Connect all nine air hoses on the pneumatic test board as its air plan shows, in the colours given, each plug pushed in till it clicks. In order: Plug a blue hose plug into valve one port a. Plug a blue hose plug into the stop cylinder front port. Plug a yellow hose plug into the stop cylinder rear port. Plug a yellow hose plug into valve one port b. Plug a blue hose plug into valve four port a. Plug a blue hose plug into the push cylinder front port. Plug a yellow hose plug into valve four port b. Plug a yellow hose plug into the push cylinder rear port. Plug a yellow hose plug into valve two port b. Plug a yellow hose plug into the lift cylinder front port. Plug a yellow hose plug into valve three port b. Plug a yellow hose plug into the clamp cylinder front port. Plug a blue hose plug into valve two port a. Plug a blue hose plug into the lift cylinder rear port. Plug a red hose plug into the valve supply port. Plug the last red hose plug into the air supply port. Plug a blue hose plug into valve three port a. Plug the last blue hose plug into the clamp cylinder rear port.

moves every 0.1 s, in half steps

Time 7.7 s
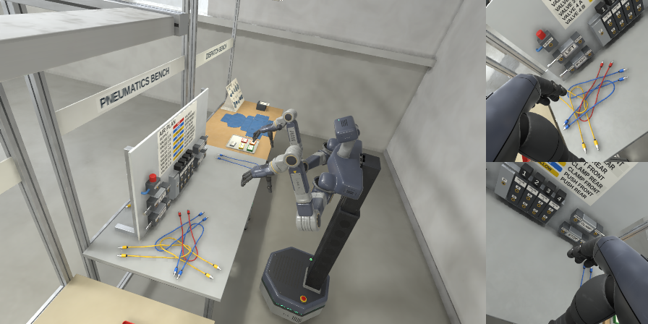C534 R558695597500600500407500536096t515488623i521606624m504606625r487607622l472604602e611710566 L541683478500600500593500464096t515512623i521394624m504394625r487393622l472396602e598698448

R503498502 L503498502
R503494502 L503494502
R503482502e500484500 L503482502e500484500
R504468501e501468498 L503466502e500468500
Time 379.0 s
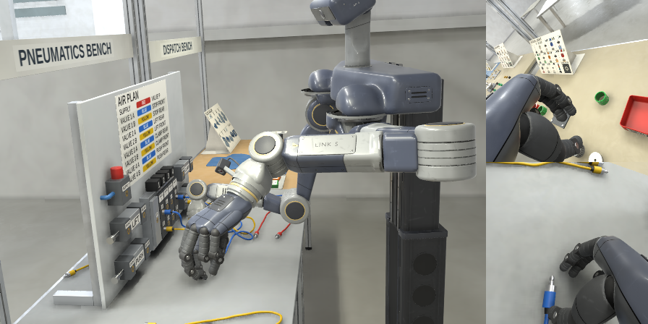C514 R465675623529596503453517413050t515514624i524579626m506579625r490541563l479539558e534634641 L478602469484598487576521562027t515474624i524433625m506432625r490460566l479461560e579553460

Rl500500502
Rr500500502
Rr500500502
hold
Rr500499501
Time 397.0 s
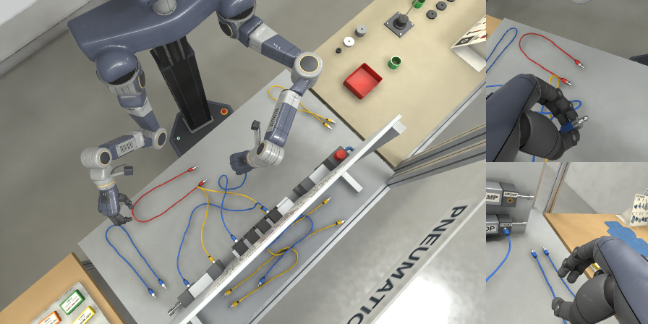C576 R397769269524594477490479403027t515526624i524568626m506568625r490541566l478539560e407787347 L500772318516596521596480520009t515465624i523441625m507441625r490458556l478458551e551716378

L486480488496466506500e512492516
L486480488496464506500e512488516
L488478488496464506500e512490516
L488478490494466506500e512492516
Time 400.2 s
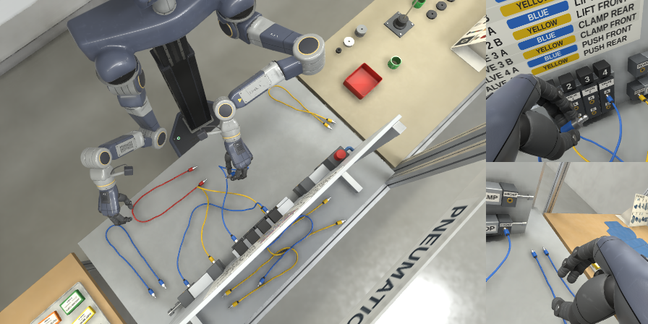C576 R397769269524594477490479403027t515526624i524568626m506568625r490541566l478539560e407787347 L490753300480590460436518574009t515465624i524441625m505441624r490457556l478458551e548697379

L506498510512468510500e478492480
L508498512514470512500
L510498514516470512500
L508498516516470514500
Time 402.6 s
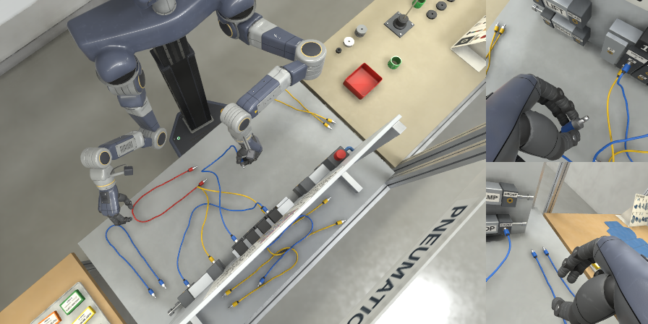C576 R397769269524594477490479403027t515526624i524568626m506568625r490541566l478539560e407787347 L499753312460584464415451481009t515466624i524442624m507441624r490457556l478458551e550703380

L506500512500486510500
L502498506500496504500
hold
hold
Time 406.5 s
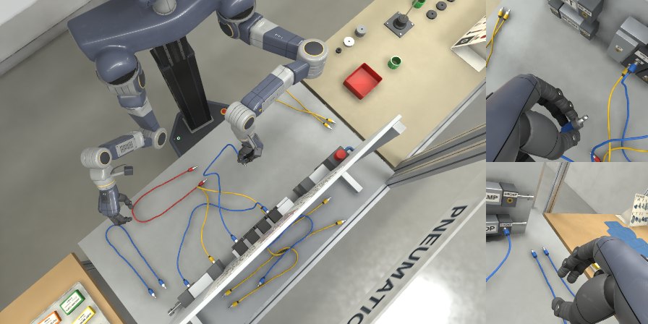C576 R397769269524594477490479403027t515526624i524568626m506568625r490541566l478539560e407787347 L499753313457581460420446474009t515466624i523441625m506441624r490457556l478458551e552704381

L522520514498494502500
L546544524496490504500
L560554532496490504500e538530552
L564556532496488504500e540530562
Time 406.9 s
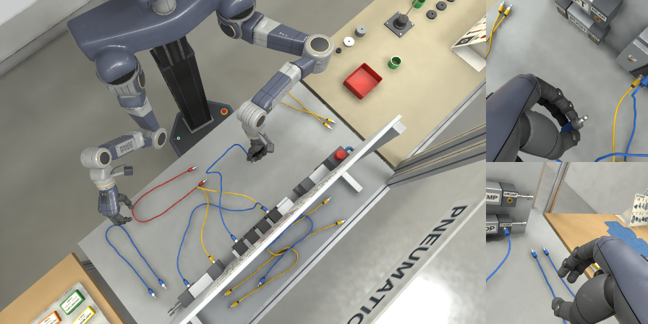C576 R397769269524594477490479403027t515526624i524568626m506568625r490541566l478539560e407787347 L509762318458579456424443470009t515466624i523441625m506441624r490457556l478458551e558709389

L564558532496486504500e534536560
L562558532496486504500e532538564
L560558532496488504500e526534566
L560560534496488504500e522534566
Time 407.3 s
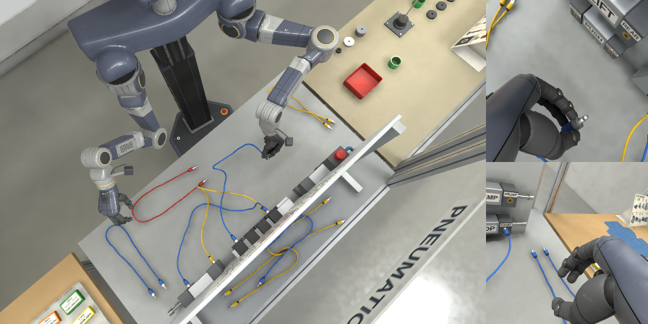C576 R397769269524594477490479403027t515526624i524568626m506568625r490541566l478539560e407787347 L523776324460576449429439465009t515466624i523441625m506441624r490457556l478458551e565717403

L562558532496486504500
L562558532496486502500
L562558532496488502500
L562558532494488504500e504532562
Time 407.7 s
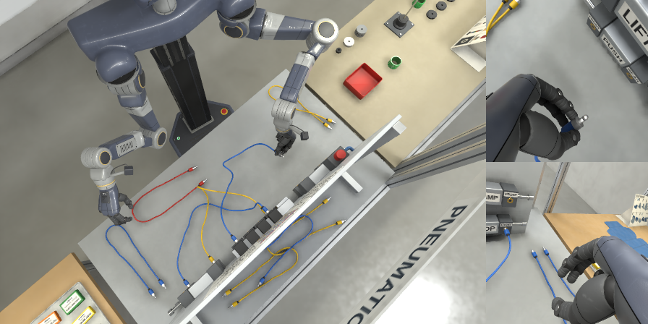C576 R397769269524594477490479403027t515526624i524568626m506568625r490541566l478539560e407787347 L537788330463573443434436460009t515466624i523441625m506441624r490457556l478458551e568725417

L562558532494486504500e500530558
L562558532496486502500e496534550
L562558530496488502500e494532548
L562558530496486502500e492530544
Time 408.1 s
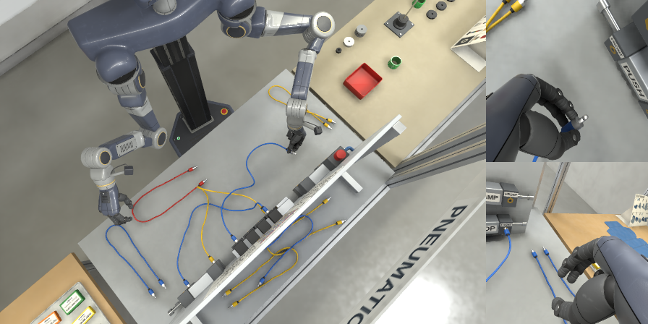C576 R397769269524594477490479403027t515526624i524568626m506568625r490541566l478539560e407787347 L550800335467570437440433457009t515466624i523441625m506442624r490457556l478458551e567732429

L562558526496486502500e490530536
L562556518494488502500e490530524
L562550498494488502500e492528502
L560544480496490502500e494524480
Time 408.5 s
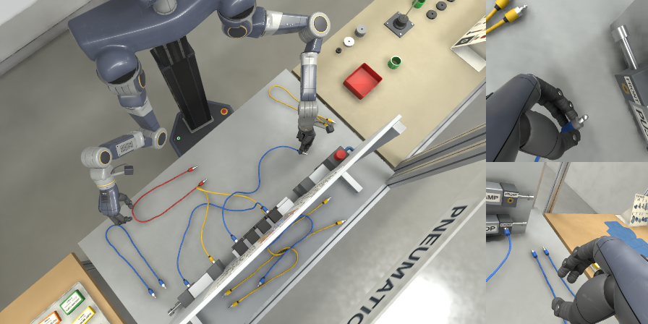C576 R397769269524594477490479403027t515526624i524568626m506568625r490541566l478539560e407787347 L566814337472567431446430454009t515466624i523441625m506442624r490457556l478458551e565739435

L546530472498494500500
L530518472500496500500
L514506484
hold
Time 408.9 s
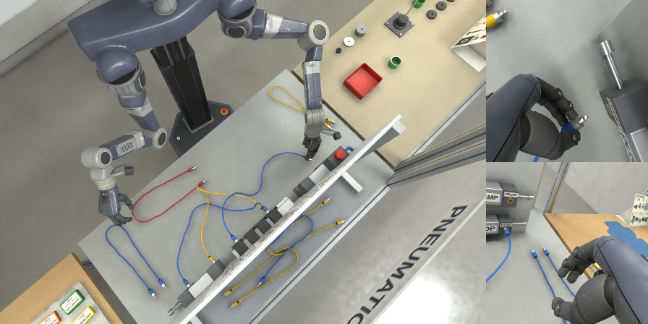C576 R397769269524594477490479403027t515526624i524568626m506568625r490541566l478539560e407787347 L572817332473566430447429453009t515466624i523441625m506442624r490457556l478458551e565742429

L498498502
Lt501476491m499511495
L500498498
L512496486504506504500
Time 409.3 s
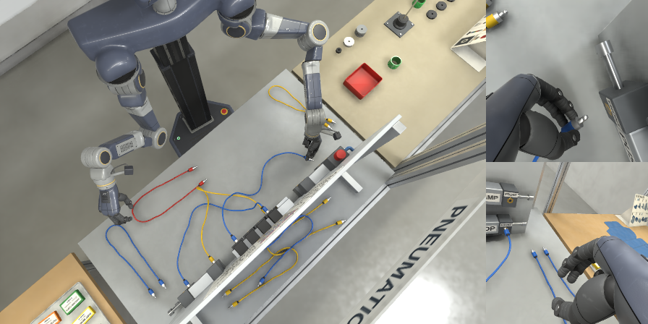C576 R397769269524594477490479403027t515526624i524568626m506568625r490541566l478539560e407787347 L572817332473567431447429453009t515466624i523441625m505441624r490457556l478458551e565742429

L524494474508512508500
L522494474506510506500
L514496482
L510496490
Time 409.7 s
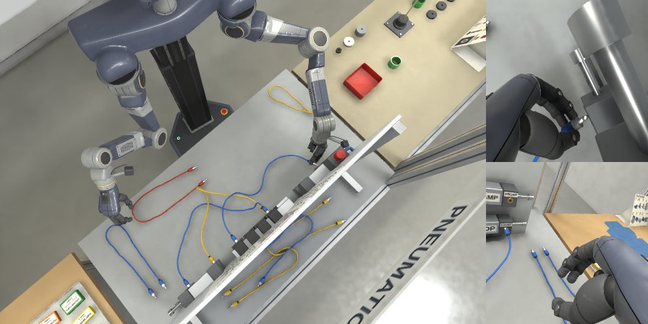C576 R397769269524594477490479403027t515526624i524568626m506568625r490541566l478539560e407787347 L576817326467568435447429453009t515466624i523441625m505441624r490457556l478458551e565741422

L508494496
L504496498
L502498500
hold
hold
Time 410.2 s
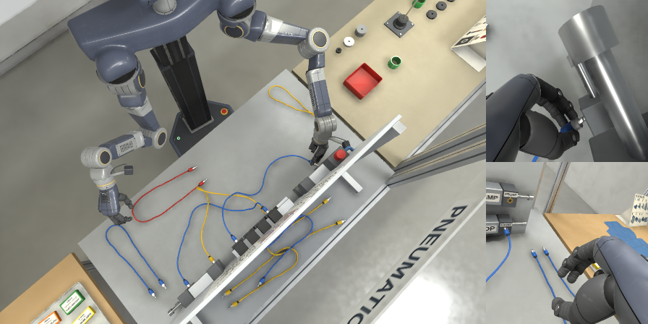C576 R397769269524594477490479403027t515526624i524568626m506568625r490541566l478539560e407787347 L577816326467568435447429453009t514466624i523441625m505441624r490457556l478458551e564741420

L504496502t502479492i499510496m501510496e502494498
L506492504t502481493m501509496e504490498
L508490506t502482494i500509497m500508497
L510488506t502483494i499508497
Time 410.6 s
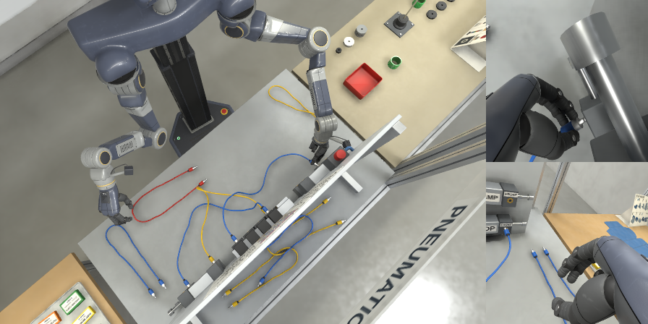C576 R397769269524594477490479403027t515526624i524568626m506568625r490541566l478539560e407787347 L577816327467568435447429453009t514466624i523441625m506441624r490457556l478458551e565740421

L512488504t502484495
L512490502i499507498m500507497
L514492496t503485495
L514494488i499505498
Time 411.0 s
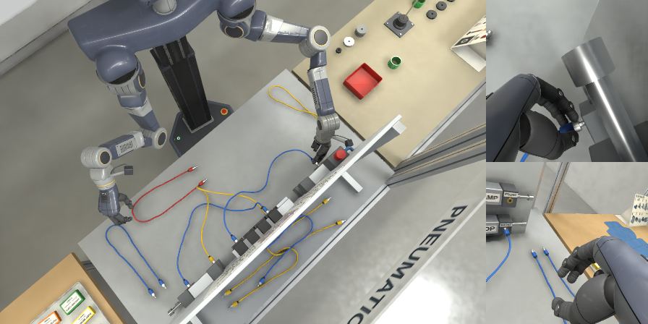C576 R397769269524594477490479403027t515526624i524568626m506568625r490541566l478539560e407787347 L580815327467568435447429453009t512466624i524443624m505441625r490457556l478458551e565739421

L512496488
Lt505485495m500508496
Lt507485495i500503499
hold
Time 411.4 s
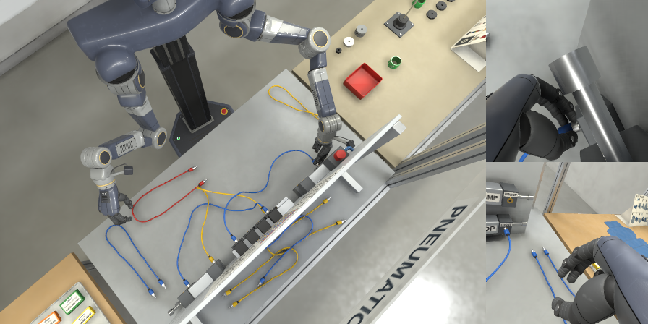C576 R397769269524594477490479403027t515526624i524568626m506568625r490541566l478539560e407787347 L581814326466568435447429453008t511466624i523444624m506441625r490457556l478458551e565739419

L504498496t506489497m500506498
L502498500t502496499i500501499m500502499
L498500504t499501500i499499500m500499500
L490504508496494496500t499502500i499498500m500498500
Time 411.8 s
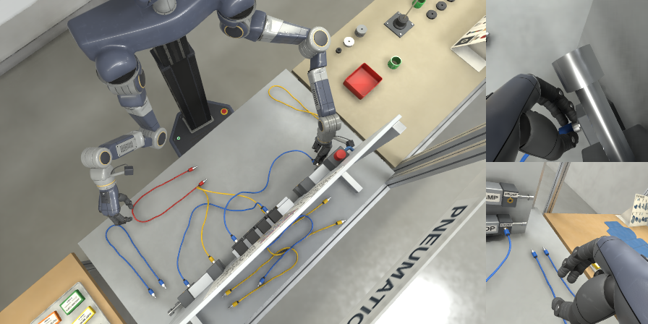C576 R397769269524594477490479403027t515526624i524568626m506568625r490541566l478539560e407787347 L580815326468568434447429453011t511467624i523443624m506440625r490457556l478458551e565740420

L480506514492488492500t499503500i500497500m500497500
L472508518492488492500t500504500i500495500m500496500
L472506518492490494500t502506500i501492501m500495500r500502504l501502503e500502524
L482502510494494496500t503504500r500501504l501503504
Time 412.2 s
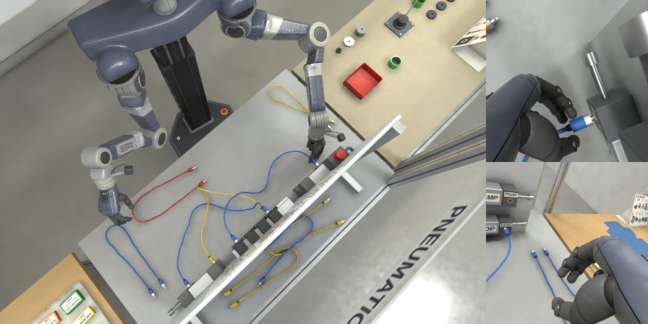C576 R397769269524594477490479403027t515526624i524568626m506568625r490541566l478539560e407787347 L576816329476566429447429453020t511471624i523438624m506436625r490458556l478458551e565741426

Lt503502500r500502507l500502504
Ll501502503
Lr500500504l501502503
Lt501494500i500503500m500503500r500500504l501500504
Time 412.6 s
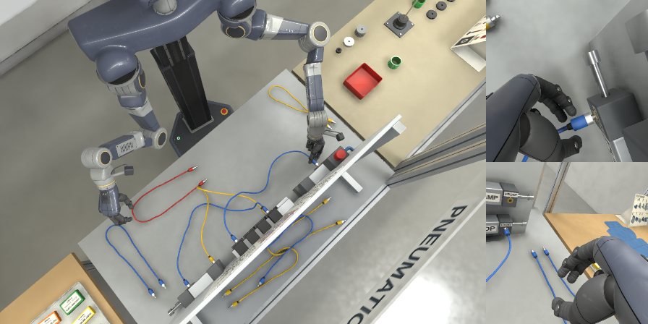C576 R397769269524594477490479403027t515526624i524568626m506568625r490541566l478539560e407787347 L576816329477565428447429453025t514474624i524434625m506434625r490459563l479462556e565740427

L498498504m500504500
Li500503500m500504500l500499502
L498500504t500495500i500504500m500504500
Lt500496500m500504500
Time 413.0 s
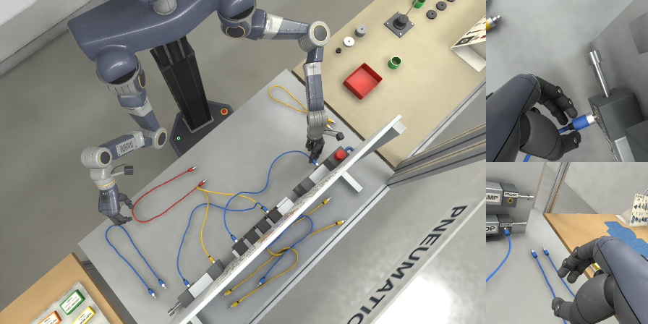C576 R397769269524594477490479403027t515526624i524568626m506568625r490541566l478539560e407787347 L575816329477565428447429453014t515467625i524438625m506439625r490459566l479461559e565740427

Lt500500499i500504501m500504501
Lt500501499i500504500m500504500
Lt500501500i500505500m500505500
L502494500i500503500m500506500
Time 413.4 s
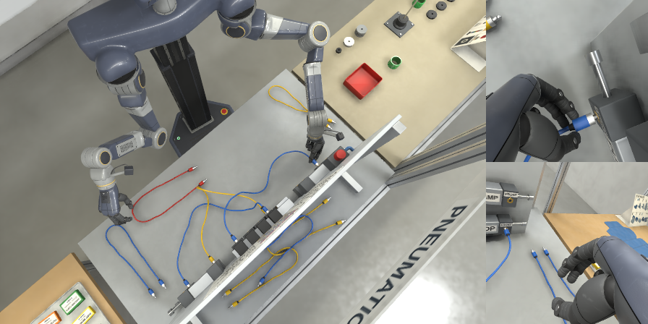C576 R397769269524594477490479403027t515526624i524568626m506568625r490541566l478539560e407787347 L575816329477565428447429453011t515468624i524441626m506443625r490459566l479461559e565741427

L504492498t500501500i500501500
L508492492t501498500i499502500m501500500
L510496488t502486496i498508497m500504497r500500498l500500499
L512498486t504474491i497514495m499510494r500500497l501500497
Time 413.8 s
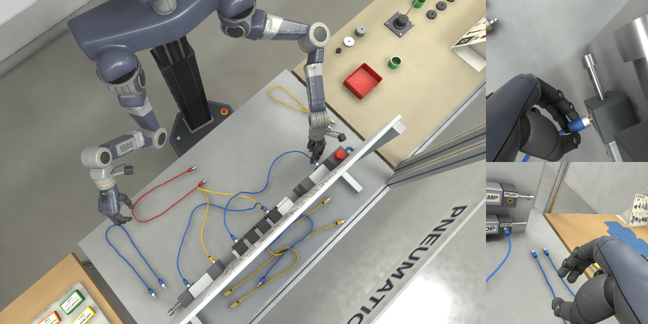C576 R397769269524594477490479403027t515526624i524568626m506568625r490541566l478539560e407787347 L577816328477566428447429452009t514468624i523443626m506446625r490459565l478461559e565740426

L516496482t505467485i497517492m499514491
L514494484t505467486i497517493m499514492r500500497l501499497
Lt506468486r500500497l501500498
Ll500500498
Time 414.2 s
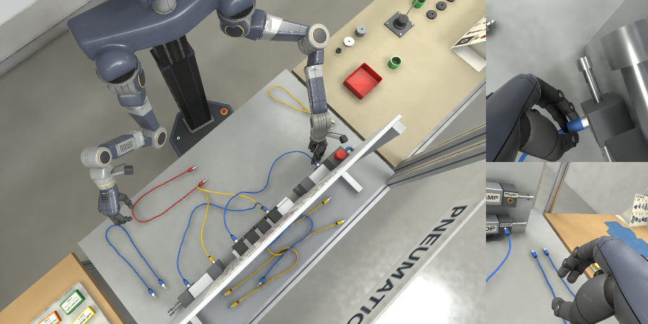C576 R397769269524594477490479403027t515526624i524568626m506568625r490541566l478539560e407787347 L578816327476566429448429452006t513467624i524444625m506447624r490459562l479460556e565741424

L506494490496498498500t506467486i497517493m499514493r500500497l500500498
hold
Lt506467485i496517493r500499497l500499498
hold
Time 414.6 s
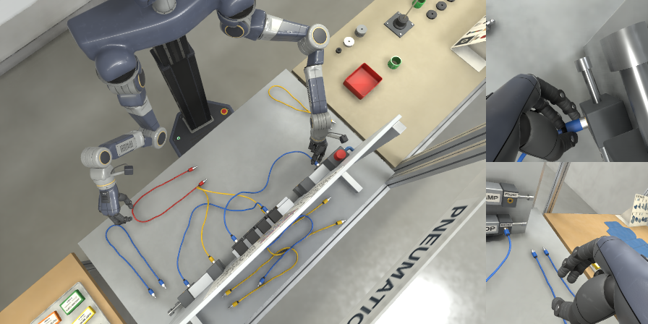C576 R397769269524594477490479403027t515526624i524568626m506568625r490541566l478539560e407787347 L578816327477566428448429452005t511466624i526444626m501448625r490459559l479460553e565741424

hold
L508494488r500499498l500499498
L510494486
L510494486
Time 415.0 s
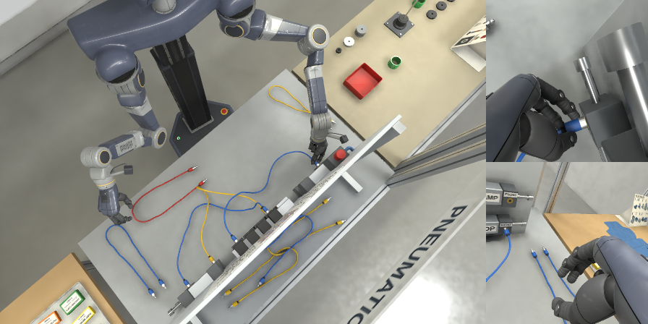C576 R397768269524594477490479403027t515526624i524568626m506568625r490541566l478539560e407787347 L578816326477566428448429452005t510466624i525443626m501448625r490458557l478459551e565741423

L510494486r499499499
hold
hold
L504494494
L498494500
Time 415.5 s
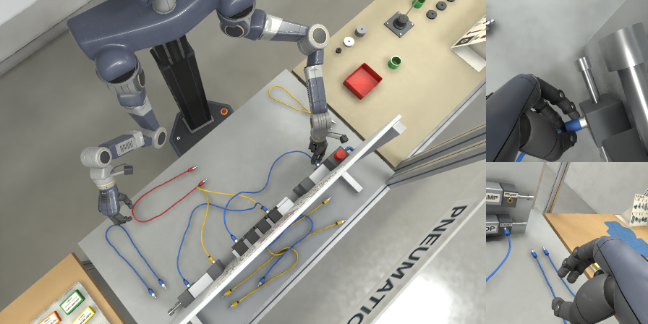C576 R397769269524594477490479403027t515526624i524568626m506568625r490541566l478539560e407787347 L578816327477565428448429452005t511465624i525443626m501448625r489457556l478459551e565741424

L494496504e502494510
L492494506e504490504
Le502496502
L494496504
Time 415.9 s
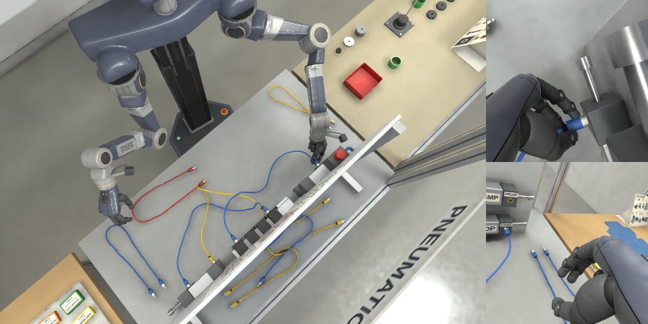C576 R397769269524594477490479403027t515526624i524568626m506568625r490541566l478539560e407787347 L578816327478565427448429452004t512465624i526442626m501449625r489457556l478459551e565740425

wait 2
Lt506470487
Lt504478492i496513495m504507495r500500502l500501501
Lt503496498i497500498m505493499r500501504l501502506
Lt502509501i499492500m503486501r500501506l501502505
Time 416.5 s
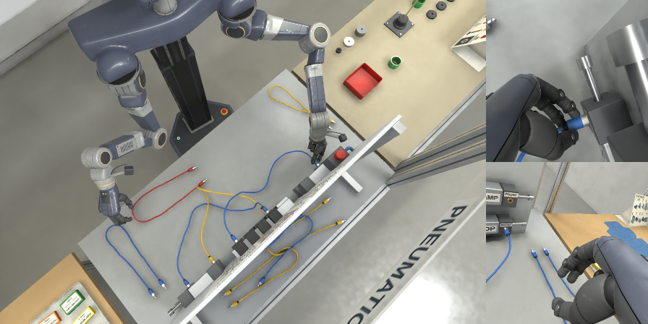C576 R397769269524594477490479403027t515526624i524568626m506568625r490541566l478539560e407787347 L577815327478565427448429453006t514464624i526440626m505446625r490458558l478460552e565740425

Lt501511501i499491499m501487500
Lt500512501i499493499m501487501l500500502
Lt500505500i499497499m501494500r500500502l500500502
Lt500501500i499500500m500498500
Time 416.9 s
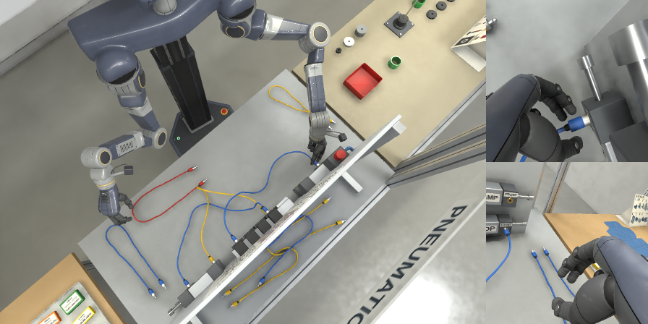C576 R397769269524594477490479403027t515526624i524568626m506568625r490541566l478539560e407787347 L577815327478565427448429453029t515475624i524431625m506431625r490458563l478461557e565740425

L498496504m500501500r500500502l501500502
L500482524t500499500
L506466546502500498500l501500502
L512462568508498494500r500501501l500500501
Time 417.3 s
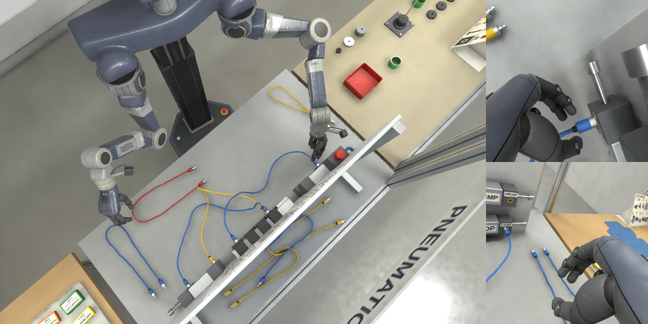C576 R397769269524594477490479403027t515526624i524568626m506568625r490541566l478539560e407787347 L578813331478565427448429453028t515475624i524432625m506432625r490458564l479461559e566738431

L516466580516496490500e508456544
L518478574522496486500
L518492564526494486500r500501501
L518498560530492486500
